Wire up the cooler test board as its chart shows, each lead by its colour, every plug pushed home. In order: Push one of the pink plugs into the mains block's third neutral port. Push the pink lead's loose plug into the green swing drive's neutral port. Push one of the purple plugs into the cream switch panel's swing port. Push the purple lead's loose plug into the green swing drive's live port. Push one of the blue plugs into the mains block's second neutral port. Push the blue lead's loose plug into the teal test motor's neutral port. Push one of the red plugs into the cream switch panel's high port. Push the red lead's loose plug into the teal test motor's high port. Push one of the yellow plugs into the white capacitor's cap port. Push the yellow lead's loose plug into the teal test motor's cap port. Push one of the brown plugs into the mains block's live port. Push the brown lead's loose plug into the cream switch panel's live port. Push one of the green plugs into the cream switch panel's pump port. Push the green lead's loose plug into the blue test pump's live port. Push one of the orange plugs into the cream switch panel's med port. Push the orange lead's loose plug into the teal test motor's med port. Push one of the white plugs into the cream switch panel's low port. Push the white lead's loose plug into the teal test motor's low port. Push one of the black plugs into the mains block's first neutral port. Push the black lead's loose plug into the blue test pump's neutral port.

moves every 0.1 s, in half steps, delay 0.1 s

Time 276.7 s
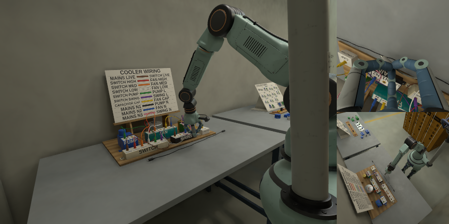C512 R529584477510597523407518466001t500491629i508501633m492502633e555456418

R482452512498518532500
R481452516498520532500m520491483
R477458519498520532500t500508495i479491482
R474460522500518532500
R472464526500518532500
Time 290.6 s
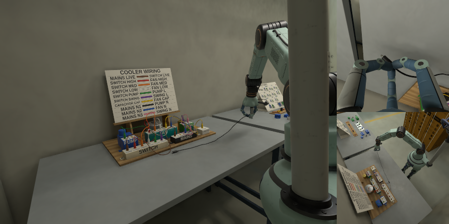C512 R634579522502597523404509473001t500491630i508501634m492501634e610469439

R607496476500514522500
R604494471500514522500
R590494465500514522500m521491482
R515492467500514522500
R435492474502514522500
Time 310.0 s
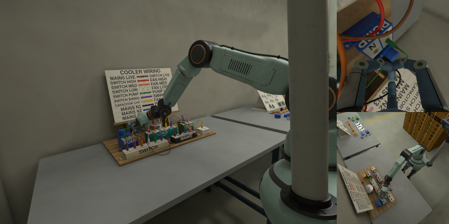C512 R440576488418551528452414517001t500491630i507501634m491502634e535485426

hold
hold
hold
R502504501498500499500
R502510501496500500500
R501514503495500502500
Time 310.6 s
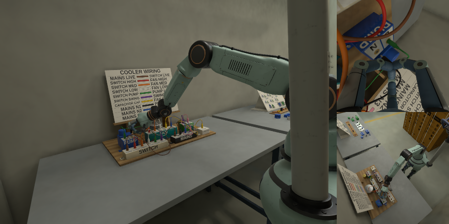C512 R440577488418551527452414518001t500491630i507501634m491502634e535485426

R501514503495500502500
R500512500
R500510500
R500512500
R500514500
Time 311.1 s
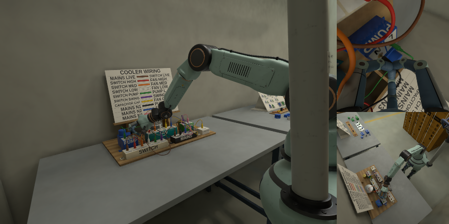C512 R440580489418551526453414520001t500492630i507502634m491502634e535488427

R500518500499500497500t500509494
R500520500498500495500
R500522500i478489481
R500526500t500509494m521490482
R499528502499500497500
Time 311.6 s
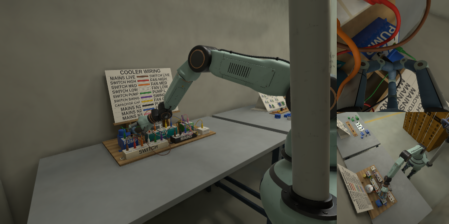C512 R440583488418552525452415521000t500493630i507503634m491503634e534490427

R499522502i478488480
hold
hold
R499516502i477487480
R499510502
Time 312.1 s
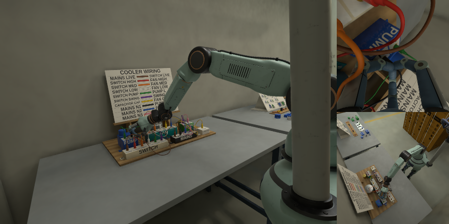C512 R440583488418552525452415521000t500494630i507504635m491504634e534490428

R499506502
R499504502
R501502503t500509493
hold
Ri477488479m521490481
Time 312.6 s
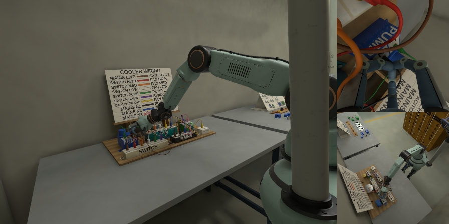C512 R440582488419553525451415521000t500493631i507503635m491503635e535489427

R500504500
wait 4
Rt500503496i486493486m513494487
Rt500491501i503503495m498503495
Rt500484502i515510498m487510498
Rt500482504i517511499m485511499
Rt500481505i514509501m485510501
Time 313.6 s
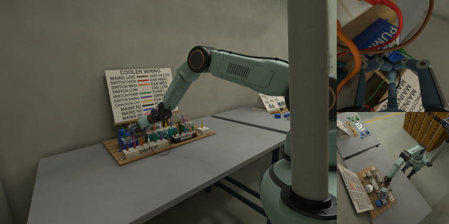C512 R440582489419553525451415521015t500486630i514508632m485508631e535489427

Rt500482504i506504500m489507500
Rt500482504i501501500
Rt500482505m496503501
Rt500482505
R504516500t500481505m500500501
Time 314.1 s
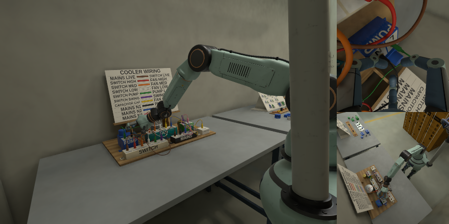C512 R440581489419553525451415521037t500479630i523513632m473516632e535488427

R512506496t500481505m501499501
R525494493t500480506m502499501
R539478490t500482505m502499500
R551460486t500492503m502499500
R567442479501502498500t500501500m502498499
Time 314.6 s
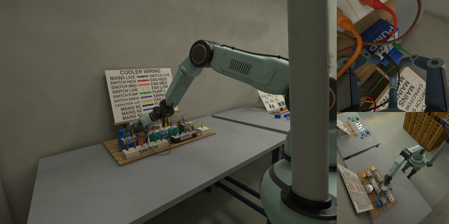C512 R446577487419553525451416521049t500459635i523513632m475515633e539479426

R577438475498502495500t500506500m502499500
R581436475497502492500t500507499m502499500
R582438473496504490500t500509498
R584436474496506488500t500508498
R582438473496504488500t500506498
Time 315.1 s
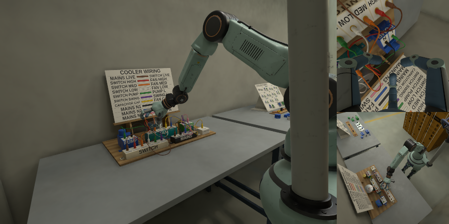C512 R468559480424558527447419525040t500469634i523513632m477513633e554456416

R585444472496504488500
R591450472496504488500t500502499
R595472474496506488500
R596500476496506488500
R593530479496504488500
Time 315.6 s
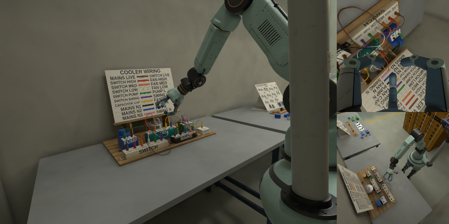C512 R493548473431566529440425529037t500473632i523513632m477513633e568441404

R587554481496504488500
R581566485496506488500
R577570486496506488500
R572568488497506490500
R562560491497504492500
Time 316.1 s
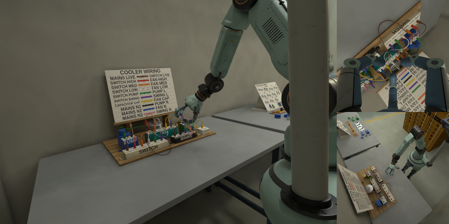C512 R516563468440574530434433534037t500474632i523513632m477513633e572442409

R549546492499502493500
R533532492500502496500
R517516496
R504506500
hold
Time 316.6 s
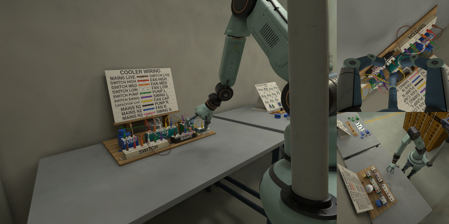C512 R526572466443576530433436536037t500474632i523513632m477513633e573445413

R500500500
hold
hold
hold
hold
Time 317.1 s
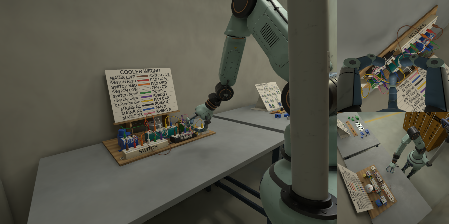C512 R526573466443577530433436536037t500474632i523513632m477513633e573445413

hold
hold
hold
hold
hold
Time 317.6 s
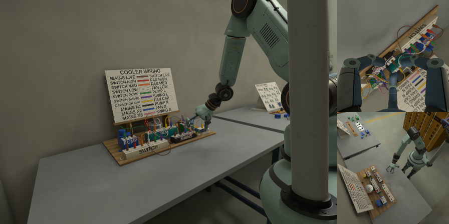C512 R526573466443577530433436536037t500474632i523513632m477513633e573445413

done
